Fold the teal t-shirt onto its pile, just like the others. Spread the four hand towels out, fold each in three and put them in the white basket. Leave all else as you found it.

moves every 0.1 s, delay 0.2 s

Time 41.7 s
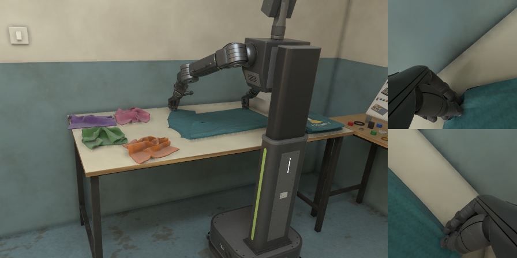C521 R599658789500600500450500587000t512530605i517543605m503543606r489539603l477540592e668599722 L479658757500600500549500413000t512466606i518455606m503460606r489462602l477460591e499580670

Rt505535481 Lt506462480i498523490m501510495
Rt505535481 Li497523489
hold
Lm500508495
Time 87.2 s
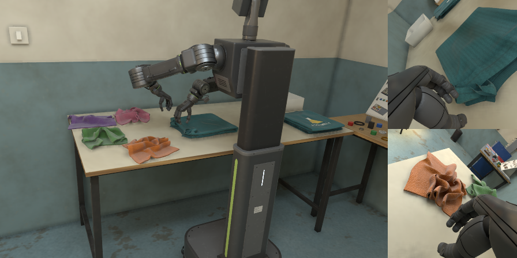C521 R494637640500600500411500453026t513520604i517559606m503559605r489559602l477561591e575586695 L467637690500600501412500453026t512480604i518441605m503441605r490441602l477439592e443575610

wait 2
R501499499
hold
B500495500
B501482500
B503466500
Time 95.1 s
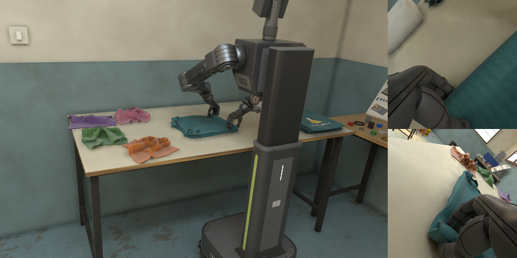C521 R566658680487599494413486452025t512522604i518560606m503559606r489552602l476552592e653582716 L539658728487599494413486453026t512487605i518448606m503449606r490448602l477441592e497588657

Rt500505500i500493500m500495500r500494500l501495500 Li500506499m500506499r500505500l500506500
Rt500506500i500493500m500494500r500494500l500495500 Li500507499m500506499r500505500l500506499
Rt500507499i500491499m500493499r500493499l500495500 Li500507499m500506499r500505500l500506499
Rt500509499i500496499m500493499r500492499l500495500 Lm500506500r500505500l500506500
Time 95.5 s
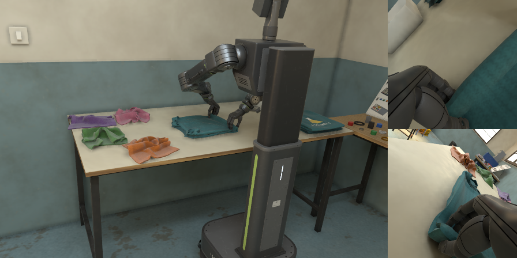C521 R566657680487599494413485452019t512524605i518556607m503555606r489548603l477545592e653582716 L539658728487599494413486453019t512486605i518454606m503455606r490454602l476447592e498588657

Rt501504499m500493499r501492499 Lt501494500m500504500r500505500l500505500
Rt501506499i500494499m500498499r501497499l500499500 Lt501484498i499507498m501504498l501509500
Rt502515495i500489497m501496498r501500498l500505500 Lt502473494i498512495m501506496
Rt503525491i499485495m501494497 Lt503466490i498515493m501509495
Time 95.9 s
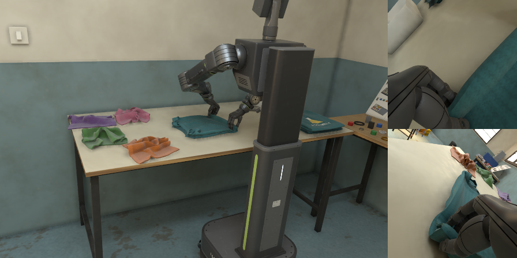C521 R566657680487599494413485452016t511524606i518554606m503551606r489543604l477540592e653581716 L539658728487599494413486453015t512487605i518458606m503459607r490460603l476454592e498588657

Rt504530487i499482493m501492496
Rt505525489m500493497r501496498
Lt503472490i499514493m501508496
Lt503471490
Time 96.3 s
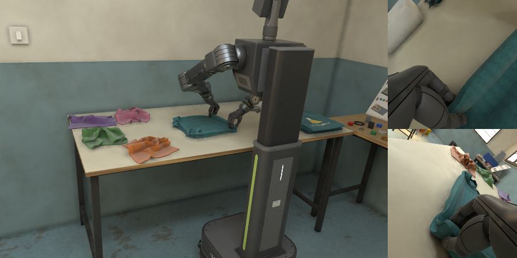C521 R566657680487599494413486452006t511531604i518550606m504549605r489546603l476545592e653581716 L539658728487599494413486453005t513479604i517461604m504461605r490461603l477461592e497588657

Rr501496498
hold
hold
Lt503471489
Rr500497499
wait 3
Rr501496498
R501502499 L500500499
R501497499 L500496499
R500491498r500497499 L499489499501500499500
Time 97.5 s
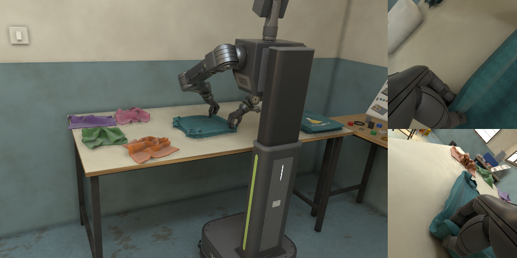C521 R566657680487599494413486452006t511531604i518550606m503549605r490545602l476545592e653581716 L539658728487599494413486453004t513478605i517461604m502461605r490461603l477461592e497588657

R499483498 L498482499501500498500e489490498
R498476497 L498475498502500497500
R497472497r501496498 L498472497502500496500
R498471497 L497470497502500495500
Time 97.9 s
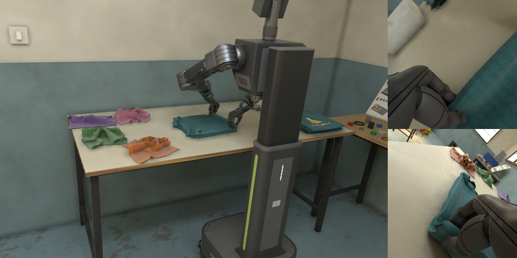C521 R566653680487599494413486452005t511531604i518549605m503549605r489546602l476545592e654580716 L539653728489599495413488453003t513478604i517461604m502462605r490461603l477461592e494585656

R498470498499500502500 L497470498502500494500
R498471498 L497471499503500493500
R499476499499500503500 L498475500503500493500
R499482499499500502500r500497499 L498481500503500494500
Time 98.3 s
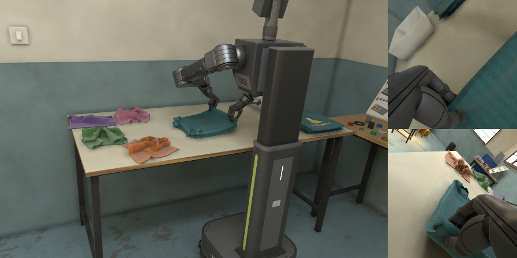C521 R565644679486599494413485452005t511531604i518549605m503549605r490546602l476545592e656576717 L538644728495600498412494452003t513478604i517461604m502462605r490461603l477461592e489582654

R499488499 L499488499
L499494499
Rr501496498
hold
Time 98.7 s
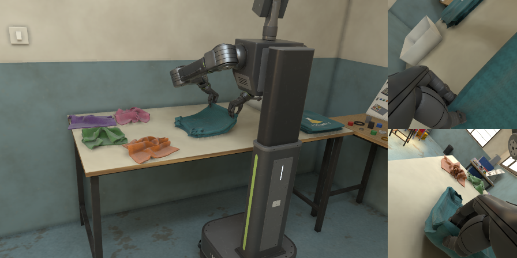C521 R565639679485599493414483453005t511531604i518549605m503549605r489546603l476545592e657574718 L538639728500600500412500452003t513478604i517461604m502462605r490461603l477461592e487582652

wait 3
Rr500497499 L500499499
R500496498e498494501 L500495499e501495501
R500490498e498488501 L500489499e501489501
R500482499r501496498e499480501 L500481499e501481501
R501475499e499474501 L500474499e501475501
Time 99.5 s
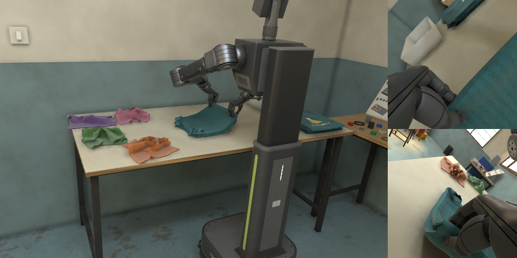C521 R565638679484599493414483453005t511531604i518549605m503549605r489546602l476545592e657573718 L538638728500600500412500452003t513478604i517461604m502462605r490461603l477461592e487581652

R501468499e500469501 L500467499e500471501
R501465498e500468501 L500465499e500469501
R500465498r500497499e500468501 L500465499e500469501
R500468499e499469501 L500468499e500470501
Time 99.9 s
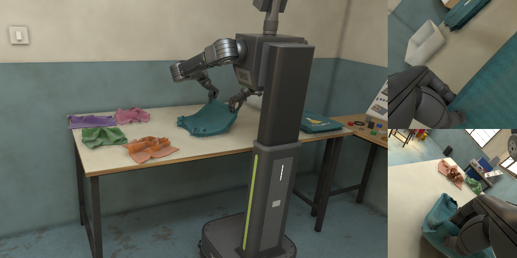C521 R565630679484599493414483453005t511531604i518549605m503549605r490546602l476545592e657564718 L538630728500600500412500452003t513478604i517461604m502462605r490461603l477461592e487572652

R500471499e499471501 L500472499e501472501
R500473499e499472500 L500473499e501473501
R500473498r501496498e499473500 L500473499e501473501
R500473498e499473500 L500472499e501473501
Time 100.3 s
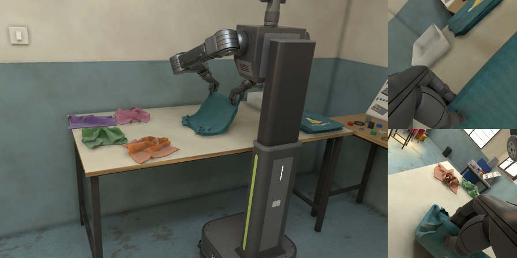C521 R565620679484599493414483453005t511531604i518549605m503549605r489546602l476545592e657554718 L538620728500600500412500452003t513478604i517461604m502462605r490461603l477461592e487562652

R500472498e499472500 L500471498e501473501
R500472499e499471500 L500471498e501472501
R500471499r500497499e499470501 L500471499e501471501
R500472499e499471501 L500472499e501472501
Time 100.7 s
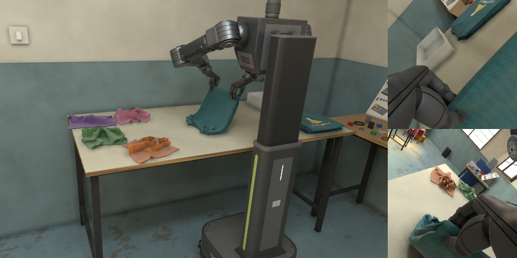C521 R565611679484599493414483453005t511531604i518549605m503549605r490546602l476545592e657545718 L538611728500600500412500452003t513478604i517461604m502462605r490461603l477461592e487553652

R500474498e499473500 L500474499e502474501
R500479498e498476500 L500479499e503477501
R500487498r501496498 Le503485501
L501493499
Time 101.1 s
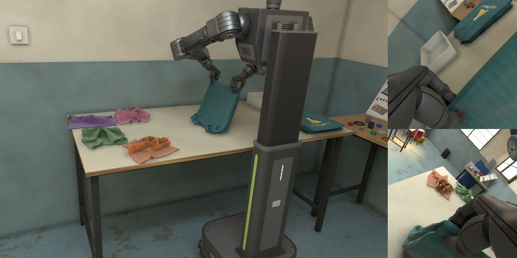C521 R565602679484599493414483453005t511532604i518549605m503549605r489546602l476545592e657537718 L538602728500600500412500452003t513478604i517461604m502462605r490461603l477461592e487544652

L501497499
hold
Rr500497499
hold
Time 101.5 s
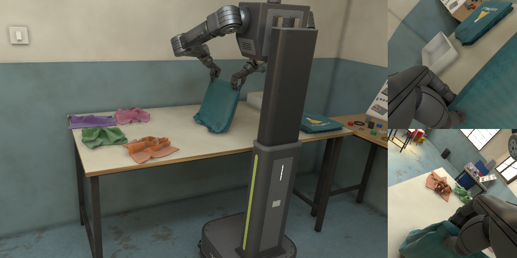C521 R565600679484599493414483453005t511531604i518549605m503549605r490546602l476545592e656535718 L538600728500600500412500452003t513478604i517461604m502462605r490461603l477461592e487543652

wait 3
R499491502499500502500 L498491502501500498500
R498482507498500504500 L496482506502500495500
R495471512497500506500 L492471512504500492500
R493464517497500507500 L490464515504500491500
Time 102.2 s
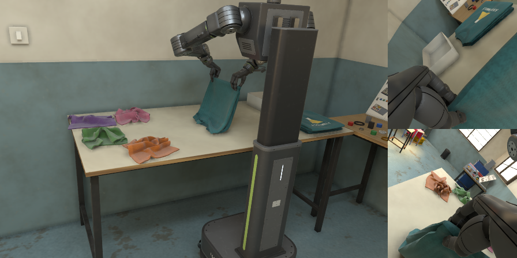C521 R565598680483598492414481453005t511532604i518549605m503549605r489546603l476545592e657533718 L537598729502600501412502452003t513478604i517461604m502462605r490461603l477461592e487542652

R491460519497500508500 L489460518505499490500
R491459521497500507500 L488459520505499490500
R490459522497500506500 L488459521505499490500
R490459523498499505500 L487459522505499490500
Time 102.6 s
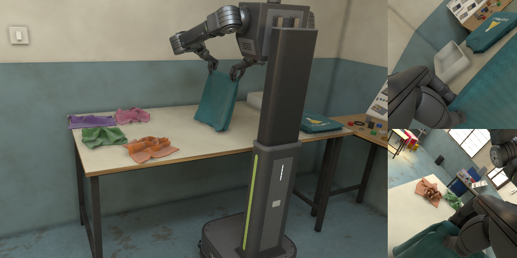C521 R562586686475596488416473453005t511532604i518549605m503549605r489546603l476545592e659525720 L534586735512599506413514452003t513477604i517461604m502461606r490461603l477461592e486540653

R489458525499499504500r500496498 L485458524505498490500
R489457526500498504500 L483458526506498490500
R489458527502497504500 L481458526506497490500e507484514
R490460528503497504500 L480460525506496491500
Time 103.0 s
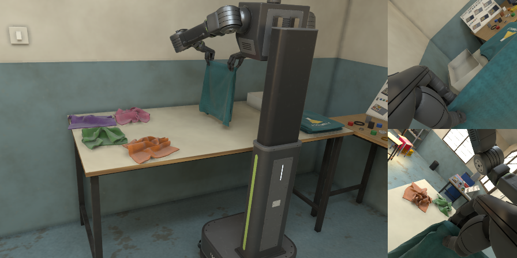C521 R558573695471595487418468453005t511532604i518549605m503549605r489546602l476545592e660520720 L530573743523597512416526452003t513477604i517461604m502461606r490461603l477461592e487537656

R490465528504496504500 L480465522505495493500
R491470528505496503500 L481470520505494495500
R492477526506495503500e489493505 L483477516504493497500
R494482526507494502500 L484483512503492499500
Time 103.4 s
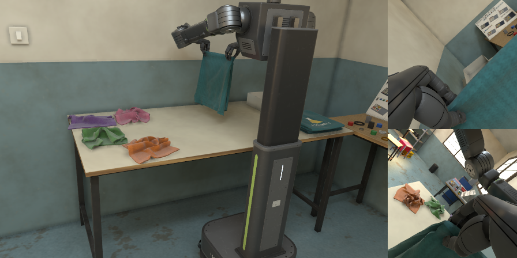C521 R555561705468594489421467448005t511532604i518549605m503549605r489546602l476545592e659518721 L524561752531593519421536450003t513477604i517461604m502461606r490461603l477461592e489532660

R496487525509493502500 L484487509503490499500
R498488524511492502500 L484488507503489500500
R500490524514491501500 L483489505503487500500
R502490524515490500500 L483490504504486500500
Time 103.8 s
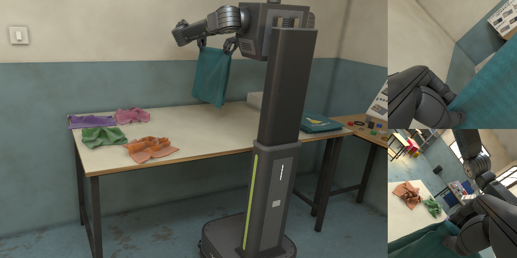C521 R553556714466594495426470439005t511532604i518549605m503549605r489546602l476545592e656516722 L518556756530592525427539444003t512477604i517461604m502461606r490461603l477461592e488530660

R503491524517488500500 L482491503504485499500
R504492524518487499500 L483492502504484498500
R504493523519487499500 L482493501504483498500e486499486
R505493524520487498500 L483493500505483498500
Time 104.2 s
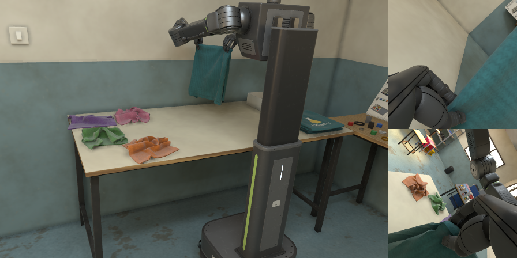C521 R553554722465593507435481426005t512532604i518549605m503549605r489545602l476545592e654514723 L512553758526591533437541434003t512477604i517461604m502461606r490461603l477461592e484530656

R505494523521487497500 L483494500505482497500
R505494523521487496500 L484494499505482496500
R505495523521487496500t503524489 L485495498505482496500
R504495523520487495500 L486495497505483496500
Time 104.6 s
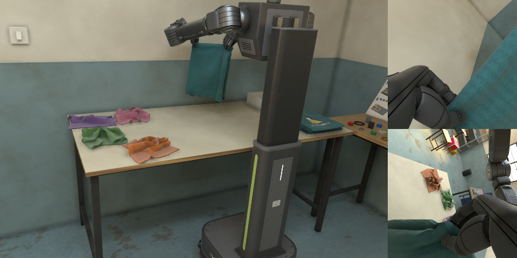C521 R555552731465591523447501415005t512531604i518548605m503549605r489545602l476545592e652511724 L506552759521588542453547425003t512477604i517461604m502461606r490461603l477461592e479530650

R503496524519487495500l500499500e488488504 L488496496505484496500
R501496523519487494500 L490496496505484495500
R500496523518488494500 L492497495505485495500
R498496523517489494500 L494497495505485495500
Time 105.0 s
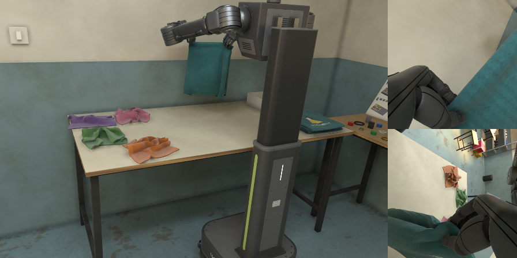C521 R555551740465586537461522411005t513532604i518548605m503549605r489545602l476545592e648508725 L502550759516585550470552420003t512477604i517461604m502461606r490461603l477461592e475529645

R497496523517489495500 L495497494504485495500
R497496523517489494500 L496496495503485496500
R497497523517489494500 L496496495503485497500
R497497523516489493500 L496496495503485498500
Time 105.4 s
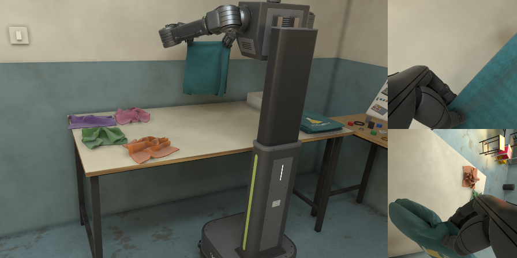C521 R554550748465580548474541412004t513532604i518548605m503549605r489545602l476545592e643505726 L500550757512582556486557419003t512477604i517461604m502461606r490461603l477461592e474533641

R496497524516490493500r501497499 L495496495503484499500
R496497524516490493500e481486501 L496496495503484499500
R495497524516490492500e480482500 L496497495503483500500e512521501
R495497523516490492500e479483500 L497497494503483500500
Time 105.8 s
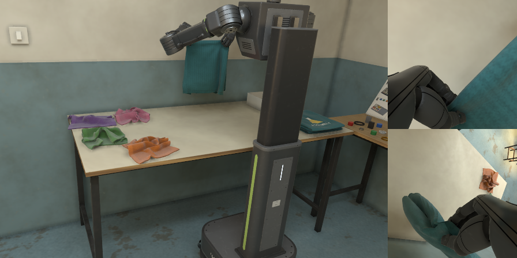C521 R553549756464574557488557419004t514532604i518548605m503548605r489545602l476545592e638503727 L498549756503580559501559420003t512477604i517461604m502461606r490461603l477461592e477541640

R495497524516491491500 L497497494503483501500
R494498523516491491500 L498497494503483501500
R494498524516491491500 L500498494503483502500
R493499524516491491500 L500498494503483502500
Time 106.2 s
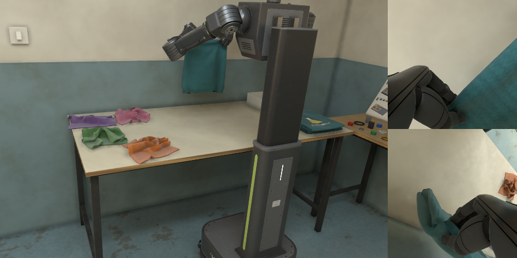C521 R550548765464566566503571430004t514532604i518548605m503548605r489545602l476545592e632498726 L496548755492578561516562423003t512477604i517461604m502461606r490461603l477461592e481547640

R493499524516491490500 L501498493503483502500
R493499523515492490500 L502498493503483502500
R494499519513493491500 L502498493503485502500
R495499515511495493500 L502499494503488502500
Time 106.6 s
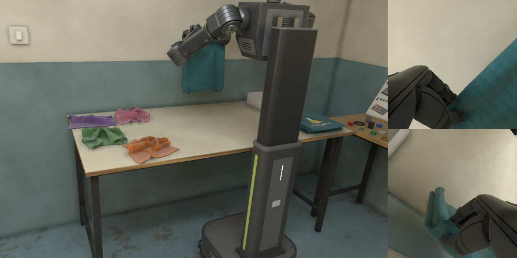C521 R548548773463558573518581444004t514532604i518548605m503548605r489545602l476545592e625497726 L496548753479576561528565429003t512477604i517461604m502461606r490461603l477461592e486553642

hold
hold
R500499500
hold
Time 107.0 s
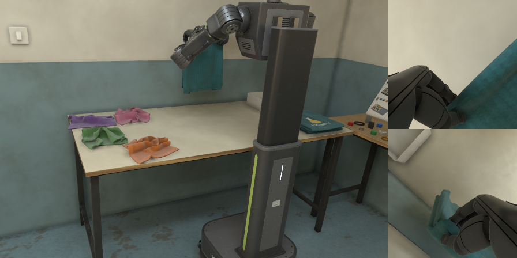C521 R546548778464553576525584453004t514532604i518548605m503548604r489545602l476545592e621497726 L496548752471574560534567434003t512477604i517461604m502461606r490461603l477461592e490555643

L500499498
hold
hold
hold
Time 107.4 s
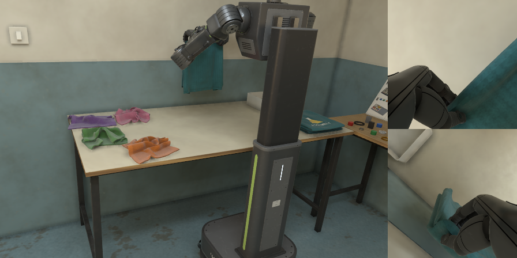C521 R546548778464553576525585453004t514532604i518548605m503548604r489545602l476545592e621497725 L496548752471574560534567434003t512477604i517461604m502461606r490461603l477461592e490555643

R502499498
hold
hold
hold
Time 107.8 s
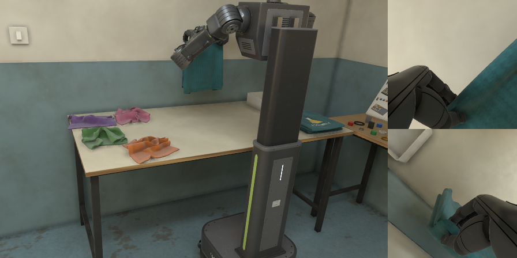C521 R546548778464553576525585453004t514532604i518548605m503548604r489545602l476545592e621497726 L496548752471574560534567434003t512477604i517461604m502461606r490461603l477461592e490555643

hold
hold
hold
B498498500
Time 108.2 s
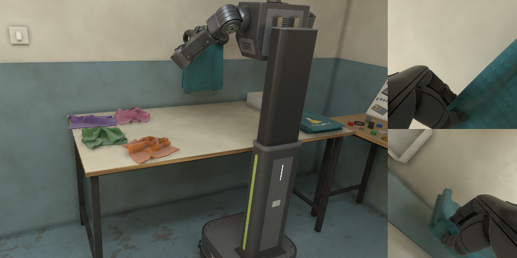C521 R546548778464553576525585453004t514532604i518548605m503548604r489545602l476545592e621497726 L496548752471574560534567434003t512477604i517461604m502461606r490461603l477461592e490555643

B491492500
B482485500
R506497497 B473477499
B465470499
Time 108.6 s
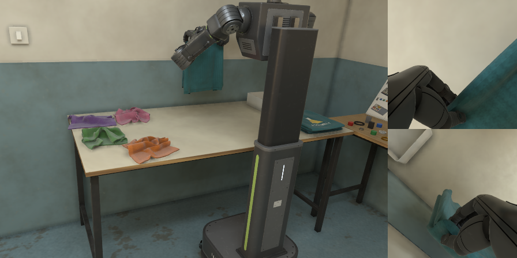C521 R549548776464554576526584453004t514532604i518548605m503548604r489545602l476545592e626497724 L498548751472575560535567434003t512477604i517461604m502461606r490461603l477461592e494556641

B459464499
B454460499
B451457499
B449456499
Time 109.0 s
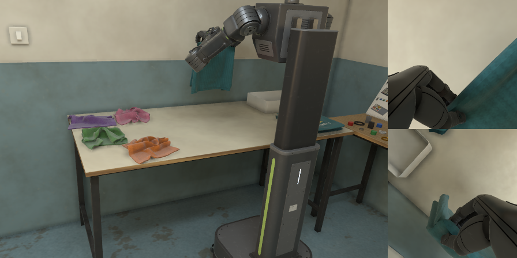C521 R572547767464553577525585453004t514532604i518548605m503548604r489545602l476545592e647497715 L521547741471574561534567434003t512477604i517461604m502461606r490461603l477461592e514556632

B449456500
B451458499
B454461499
B459465499
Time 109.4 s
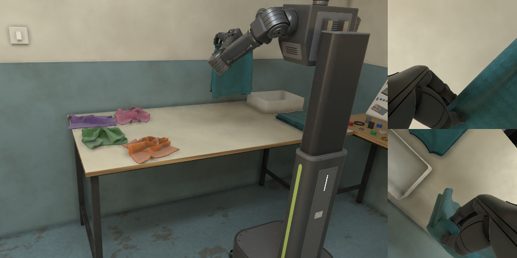C521 R598548756464553577525585453004t514532604i518548605m503548604r489545602l476545592e672497703 L547547730471574561534567434003t512477604i517461604m502461606r490461603l477461592e540555621

B466470500
B474477500
B482485500
B491493500
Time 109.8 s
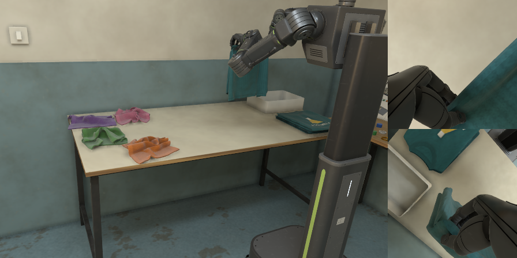C521 R617547748464553577524585453004t514532604i518548605m503548604r489545602l476545592e690497695 L566547722471574561534567434003t512477604i517461604m502461606r490461603l477461592e559555614

hold
hold
hold
hold
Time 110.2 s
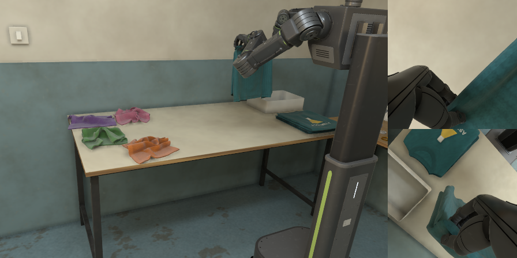C521 R618548747464553577525585453004t514532604i518548605m503548604r489545602l476545592e693497694 L567548722471574560534567434003t512477604i517461604m502461606r490461603l477461592e561555612

hold
hold
hold
hold
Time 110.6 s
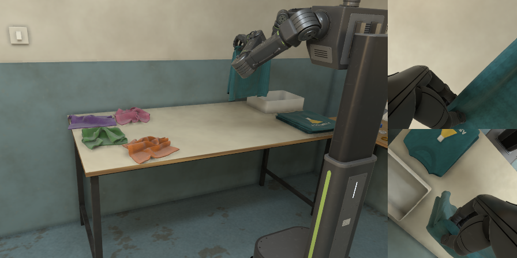C521 R619547746464553577525585453004t514532604i518548605m503548604r489545602l476545592e693497694 L568547721471574561534567434003t512477604i517461604m502461606r490461603l477461592e561555612

hold
hold
hold
hold
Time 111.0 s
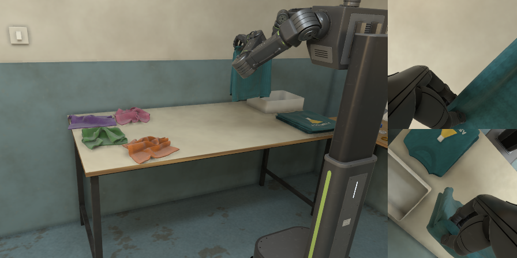C521 R618548747464553577525585453004t514532604i518548605m503548604r489545602l476545592e693497694 L568548721471574561534567434003t512477604i517461604m502461606r490461603l477461592e561555612

hold
hold
hold
hold
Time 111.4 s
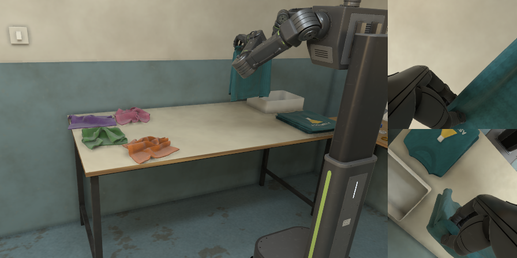C521 R618548747464553577525585453004t514532604i518548605m503548604r489545602l476545592e693497694 L568548721471574561534567434003t512477604i517461604m502461606r490461603l477461592e561555612

hold
hold
hold
hold
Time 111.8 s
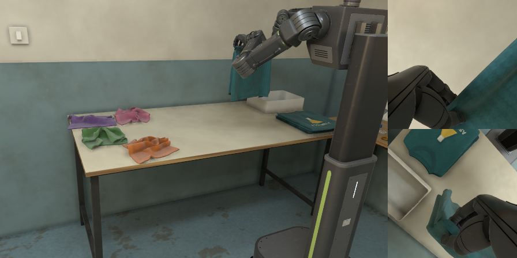C521 R618548747464553577525585453004t514532604i518548605m503548604r489545602l476545592e693497694 L568548721471574561534567434003t512477604i517461604m502461606r490461603l477461592e561555612

hold
hold
hold
hold
